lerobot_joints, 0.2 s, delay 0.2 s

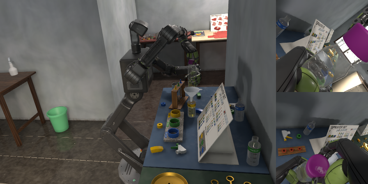R joints 135 -11 -103 83 110 -103 133, 391 84 1137, 1 1 -100, 65 -76 0, 47, tips 14 14 124, 24 77 126, 6 75 125, -10 43 56, -22 42 51. L joints 29 41 -34 104 128 -60 19, 372 48 1020, -65 -76 -3, -76 65 4, 26, tips 15 -13 123, 22 -61 127, 5 -47 124, -12 -54 121, -28 -72 109. Torso joints 405. Base. Camera 392 -1496 1642, -23 88 -41, 97 20 -11
{"right_j1.pos": 134.9, "right_j2.pos": -11.2, "right_j3.pos": -102.6, "right_j4.pos": 82.6, "right_j5.pos": 109.9, "right_j6.pos": -103.4, "right_j7.pos": 132.5, "right_grip.pos": 49, "right_thumb_x.pos": 14.4, "right_thumb_y.pos": 14.3, "right_thumb_z.pos": 124.3, "right_index_x.pos": 24.5, "right_index_y.pos": 77.0, "right_index_z.pos": 125.6, "right_middle_x.pos": 5.6, "right_middle_y.pos": 75.3, "right_middle_z.pos": 125.2, "right_ring_x.pos": -9.8, "right_ring_y.pos": 43.1, "right_ring_z.pos": 55.9, "right_little_x.pos": -21.9, "right_little_y.pos": 42.0, "right_little_z.pos": 50.5, "left_j1.pos": 29.5, "left_j2.pos": 40.6, "left_j3.pos": -33.7, "left_j4.pos": 103.9, "left_j5.pos": 128.4, "left_j6.pos": -60.0, "left_j7.pos": 19.1, "left_grip.pos": 28, "left_thumb_x.pos": 14.6, "left_thumb_y.pos": -12.9, "left_thumb_z.pos": 122.8, "left_index_x.pos": 22.3, "left_index_y.pos": -61.2, "left_index_z.pos": 127.3, "left_middle_x.pos": 4.6, "left_middle_y.pos": -47.4, "left_middle_z.pos": 124.3, "left_ring_x.pos": -12.5, "left_ring_y.pos": -54.1, "left_ring_z.pos": 120.6, "left_little_x.pos": -27.6, "left_little_y.pos": -71.9, "left_little_z.pos": 109.0, "t1.pos": 404.5, "forward.pos": 0.0, "left.pos": 0.0, "turn_left.pos": 0.0}

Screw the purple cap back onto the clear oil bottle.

{"right_j1.pos": 134.6, "right_j2.pos": -11.3, "right_j3.pos": -102.7, "right_j4.pos": 82.3, "right_j5.pos": 110.1, "right_j6.pos": -103.8, "right_j7.pos": 132.2, "right_grip.pos": 48, "right_thumb_x.pos": 14.4, "right_thumb_y.pos": 12.0, "right_thumb_z.pos": 124.2, "right_index_x.pos": 24.5, "right_index_y.pos": 79.0, "right_index_z.pos": 125.6, "right_middle_x.pos": 5.6, "right_middle_y.pos": 77.2, "right_middle_z.pos": 125.2, "right_ring_x.pos": -10.0, "right_ring_y.pos": 42.5, "right_ring_z.pos": 55.8, "right_little_x.pos": -21.6, "right_little_y.pos": 42.0, "right_little_z.pos": 50.4, "left_j1.pos": 29.3, "left_j2.pos": 40.8, "left_j3.pos": -33.5, "left_j4.pos": 104.4, "left_j5.pos": 128.1, "left_j6.pos": -59.6, "left_j7.pos": 18.9, "left_grip.pos": 12, "left_thumb_x.pos": 16.6, "left_thumb_y.pos": -46.9, "left_thumb_z.pos": 116.8, "left_index_x.pos": 18.9, "left_index_y.pos": -29.9, "left_index_z.pos": 115.2, "left_middle_x.pos": 4.9, "left_middle_y.pos": -44.0, "left_middle_z.pos": 122.9, "left_ring_x.pos": -12.8, "left_ring_y.pos": -52.1, "left_ring_z.pos": 119.9, "left_little_x.pos": -27.9, "left_little_y.pos": -70.8, "left_little_z.pos": 109.0, "t1.pos": 404.6, "forward.pos": 0.1, "left.pos": 0.0, "turn_left.pos": 0.0}
